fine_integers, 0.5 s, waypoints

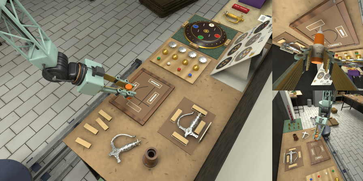R 827 -462 912, 59 -52 -63, 67 75 1, 31. Base. Camera 424 -815 1666, 45 35 -82, 62 -79 0
82673,-46195,91156,8163,21239,-3793,3081,0,0,0

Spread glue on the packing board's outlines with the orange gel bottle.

82612,-49548,90530,8197,21257,-3866,2827,8,-10,2
